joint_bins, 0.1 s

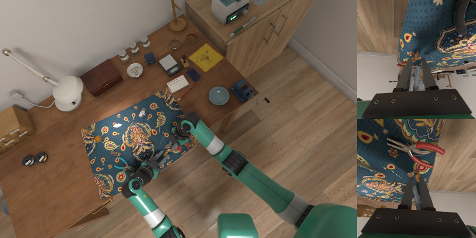R joints 1 66 51 -150 106 117, 550 -96 785, 15 48 -87, -96 29 0, 14. L joints -8 67 38 -138 88 113, 552 -46 780, 12 -69 -71, 99 17 0, 24. Torso joints 95. Base. Camera 353 -63 1697, 28 -17 -95, -74 -66 -10

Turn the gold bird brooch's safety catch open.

128 128 128 128 128 128 45 127 129 124 128 125 127 75 128 128 128 128
